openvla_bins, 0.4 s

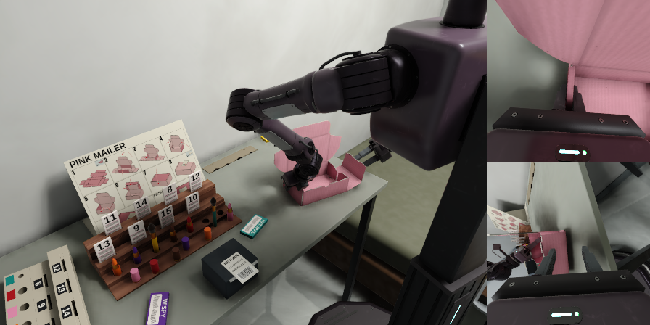R 467 -1 1398, -81 55 22, 54 54 65, 51. L 173 92 1308, -21 43 88, 91 -24 34, 9. Base. Camera 1606, -1 -84 -55

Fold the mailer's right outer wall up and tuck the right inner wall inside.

106 141 125 122 122 131 118 128 128 128 128 128 128 19 128 128 128
